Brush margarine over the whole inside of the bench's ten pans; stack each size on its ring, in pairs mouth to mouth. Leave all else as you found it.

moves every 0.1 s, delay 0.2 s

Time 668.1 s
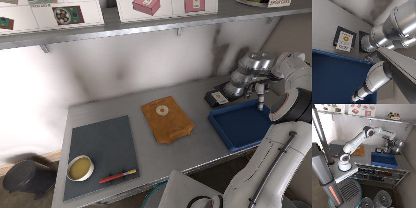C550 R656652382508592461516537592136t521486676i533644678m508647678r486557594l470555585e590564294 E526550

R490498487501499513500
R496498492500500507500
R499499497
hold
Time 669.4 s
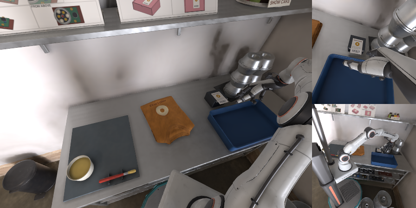C550 R646653376483591463502538593088t612581646i537687655m507695664r480600667l463569631e594565292 E526550

Rt488506498i500504495r500513488l502515488
Rt495502499i500500499m500489510r500504496l502508492
Rt497502499i500501498m500489511
Rm500489510r500501499
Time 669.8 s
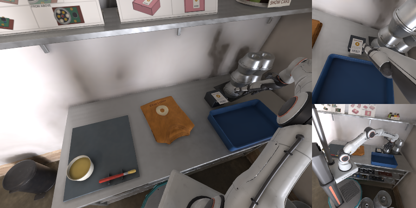C550 R646653376483591463501538593042t581645607i538700642m506718645r475703641l443670625e594565292 E526550

Rm500488509
hold
Rm500492506
Rm500493504
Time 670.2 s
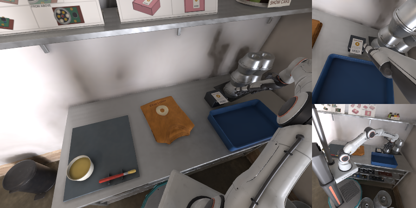C550 R646653376483591463501538593031t579647606i537697645m506702659r475705639l444675621e594565292 E526550

hold
hold
hold
hold
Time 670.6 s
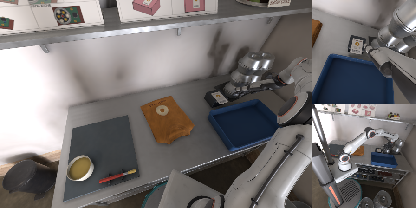C550 R646653376483591463501538593025t579647606i537697645m506691666r475705639l444675621e594565292 E526550

hold
R499500499
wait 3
R506508507
R511518514
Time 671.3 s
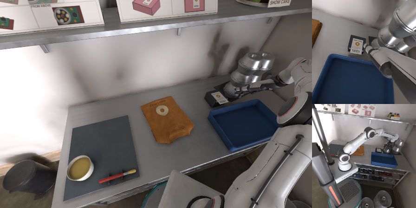C550 R646654376483591463501538593025t579647606i537697645m506691666r475705639l444675621e594565292 E526550

R510524514
R507522510
R504519507
R502519505
